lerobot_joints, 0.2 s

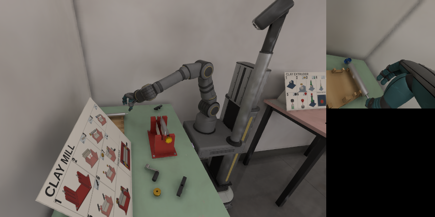R joints -15 16 3 95 -64 66 105, 553 -10 134, 24 -28 -93, 46 -81 36, 41, tips 13 13 104, 18 66 105, 3 66 106. Torso joints 385. Base. Camera 522 751 536, -20 -85 -48, -98 20 5
{"j1.pos": -15.1, "j2.pos": 16.1, "j3.pos": 2.6, "j4.pos": 94.8, "j5.pos": -64.3, "j6.pos": 66.3, "j7.pos": 105.2, "grip.pos": 51, "thumb_x.pos": 12.8, "thumb_y.pos": 12.7, "thumb_z.pos": 104.5, "index_x.pos": 17.9, "index_y.pos": 66.0, "index_z.pos": 105.2, "middle_x.pos": 3.4, "middle_y.pos": 66.5, "middle_z.pos": 105.6, "t1.pos": 385.1, "forward.pos": 0.0, "left.pos": 0.0, "turn_left.pos": 0.0}

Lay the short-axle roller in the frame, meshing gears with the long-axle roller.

{"j1.pos": -10.0, "j2.pos": 30.2, "j3.pos": -0.3, "j4.pos": 76.6, "j5.pos": -57.9, "j6.pos": 68.8, "j7.pos": 108.0, "grip.pos": 51, "thumb_x.pos": 12.9, "thumb_y.pos": 12.0, "thumb_z.pos": 104.5, "index_x.pos": 17.9, "index_y.pos": 65.7, "index_z.pos": 105.2, "middle_x.pos": 3.4, "middle_y.pos": 66.5, "middle_z.pos": 105.6, "t1.pos": 385.1, "forward.pos": 0.1, "left.pos": 0.0, "turn_left.pos": 0.0}
